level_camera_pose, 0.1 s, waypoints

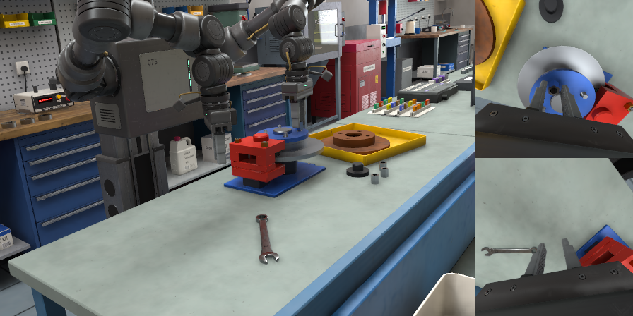R -65 318 1087, 0 100 0, -22 0 98, 32. L 158 304 1345, 0 100 0, -53 0 -85, 28. Base. Camera 459, -2 29 96, 100 7 0
R484579522500600500478500598032 L539576586500600500447500415028 B500500500

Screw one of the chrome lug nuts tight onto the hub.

R484579522500600501478499598032 L540576586500600500473500404028
